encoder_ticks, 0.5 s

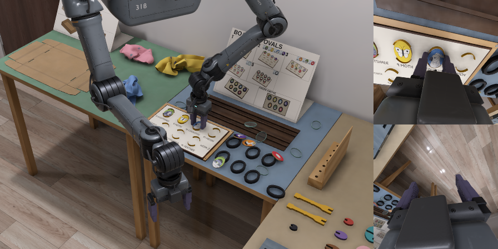R joints 19 -2 -7 78 1 -97 7, 537 -183 247, 0 0 -100, 0 -100 0, 94. L joints 5 41 -108 94 12 -53 -145, -23 189 28, 0 0 -100, 86 51 0, 39. Torso joints 771. Base. Camera 1437 -554 1361, -70 33 -63, 43 90 0
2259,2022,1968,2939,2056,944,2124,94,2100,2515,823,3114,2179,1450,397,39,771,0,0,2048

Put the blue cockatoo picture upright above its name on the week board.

2259,2022,1968,2939,2056,944,2124,94,2099,2510,825,3103,2175,1456,399,49,771,0,0,2048
